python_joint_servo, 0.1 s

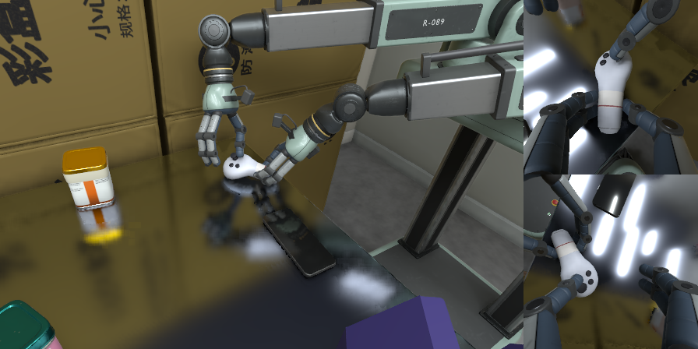R joints 22 83 191 25 -89 -52, 631 -294 79, 8 43 -90, 87 41 27, 79, tips 0 -48 146, 12 48 147, -12 48 147. L joints -42 73 114 -3 -35 94, 545 -269 28, 48 -39 -79, -64 -77 -1, 28, tips 0 22 145, 12 -23 147, -12 -22 146. Torso joints 616. Camera 885 238 466, -44 -67 -59, -86 50 8
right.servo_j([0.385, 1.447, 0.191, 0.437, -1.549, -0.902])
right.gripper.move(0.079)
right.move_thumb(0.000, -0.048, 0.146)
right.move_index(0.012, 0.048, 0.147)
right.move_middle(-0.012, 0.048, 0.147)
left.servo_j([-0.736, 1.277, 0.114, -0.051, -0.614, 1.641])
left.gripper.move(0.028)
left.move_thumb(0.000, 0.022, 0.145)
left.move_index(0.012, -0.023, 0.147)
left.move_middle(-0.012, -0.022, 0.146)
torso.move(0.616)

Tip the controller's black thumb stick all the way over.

right.servo_j([0.401, 1.498, 0.171, 0.436, -1.600, -0.913])
right.move_thumb(0.000, -0.047, 0.146)
left.servo_j([-0.714, 1.297, 0.116, -0.026, -0.635, 1.605])
left.gripper.move(0.013)
left.move_thumb(0.000, -0.007, 0.131)
left.move_index(0.012, 0.001, 0.138)
left.move_middle(-0.012, 0.002, 0.137)
